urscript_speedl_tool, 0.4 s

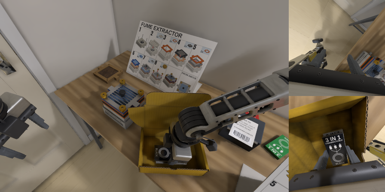R 94 499 186, -12 99 1, -5 0 -100, 54. L -286 328 156, 0 99 11, 30 -10 95, 69. Base. Head -2 47. Camera 531, 0 73 68, 100 0 0

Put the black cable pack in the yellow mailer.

speedl(in_tool([0.000, 0.000, -0.001, 0.00, 0.00, 0.00]), a=5) # right
rq_move(95) # right
speedl(in_tool([0.000, 0.000, 0.000, 0.00, 0.00, 0.00]), a=5) # left
rq_move(95) # left
set_base([0.000, 0.000, 0.000])
set_head([0.00, 0.00])
